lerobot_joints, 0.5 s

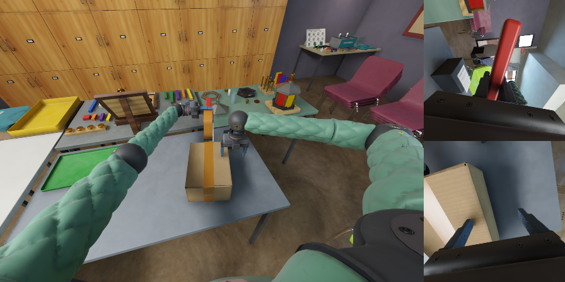R joints 58 62 -73 121 71 -86 -106, 631 -301 145, 0 3 -100, -29 -96 -3, 99. L joints 65 -8 -58 25 140 -79 -28, 948 -280 220, -30 -95 0, -30 9 95, 22. Torso joints 748. Base. Camera 143 -32 752, 69 -22 -68, -31 -95 0
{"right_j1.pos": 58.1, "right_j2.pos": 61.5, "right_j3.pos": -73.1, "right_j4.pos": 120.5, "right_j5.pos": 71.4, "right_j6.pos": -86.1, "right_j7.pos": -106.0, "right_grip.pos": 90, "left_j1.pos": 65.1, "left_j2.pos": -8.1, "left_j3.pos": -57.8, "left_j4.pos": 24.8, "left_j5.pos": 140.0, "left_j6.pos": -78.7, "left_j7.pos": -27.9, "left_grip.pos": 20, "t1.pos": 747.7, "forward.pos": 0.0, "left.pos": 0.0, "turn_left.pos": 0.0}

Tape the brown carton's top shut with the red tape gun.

{"right_j1.pos": 58.1, "right_j2.pos": 61.0, "right_j3.pos": -73.7, "right_j4.pos": 120.2, "right_j5.pos": 70.6, "right_j6.pos": -87.1, "right_j7.pos": -105.4, "right_grip.pos": 91, "left_j1.pos": 63.1, "left_j2.pos": -7.8, "left_j3.pos": -57.3, "left_j4.pos": 25.3, "left_j5.pos": 139.0, "left_j6.pos": -78.5, "left_j7.pos": -29.1, "left_grip.pos": 0, "t1.pos": 747.3, "forward.pos": 0.1, "left.pos": 0.0, "turn_left.pos": 0.0}
